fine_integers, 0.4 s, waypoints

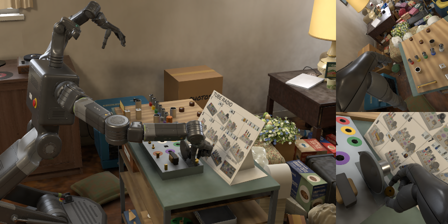R 498 -575 64, -8 16 -98, 90 44 0, 16, tips 13 25 124, 18 67 125, 7 45 70, -10 42 62, -22 41 56. L 434 191 404, 0 0 -100, -100 0 0, 96, tips 15 12 123, 21 -106 124, 4 -106 125, -13 -107 122, -28 -104 102. Base. Camera -414 -1998 1006, 44 81 -39, 88 -47 1
49782,-57457,6435,-15735,-25348,-1377,1631,1332,2465,12415,1778,6725,12543,653,4467,6980,-988,4155,6200,-2175,4121,5582,43379,19138,40389,22196,-22212,-30,9600,1508,1201,12308,2108,-10567,12423,399,-10621,12529,-1253,-10689,12155,-2813,-10439,10221,0,0,0

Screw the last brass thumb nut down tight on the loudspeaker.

49799,-57431,6434,-15731,-25349,-1376,0,349,3849,12428,2801,5345,12410,650,4460,6983,-991,4156,6217,-2112,4127,5503,43388,19137,40380,22192,-22209,-22,9600,1508,1201,12308,2108,-10567,12423,399,-10621,12529,-1253,-10689,12155,-2813,-10439,10221,2,0,3
